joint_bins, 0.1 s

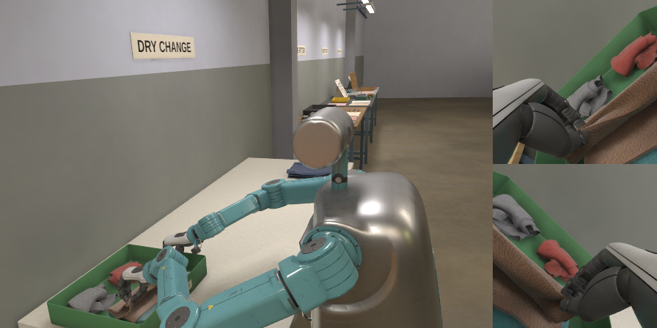R joints 84 25 -89 88 21 -64 80, 668 -95 880, 32 0 -95, 95 0 32, 0, tips 15 37 125, 22 52 126, 6 51 126. L joints 71 25 -70 87 14 -66 65, 673 108 876, 32 0 -95, -95 1 -32, 1, tips 15 -41 123, 20 -58 125, 4 -57 125. Torso joints 250. Base. Camera -24 900 1539, 35 -90 -26, -93 -35 -5

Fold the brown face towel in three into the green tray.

127 129 127 130 126 127 131 0 128 128 128 128 128 128 128 128 128 127 128 128 128 130 128 128 0 128 128 128 128 128 128 128 128 128 128 128 128 128
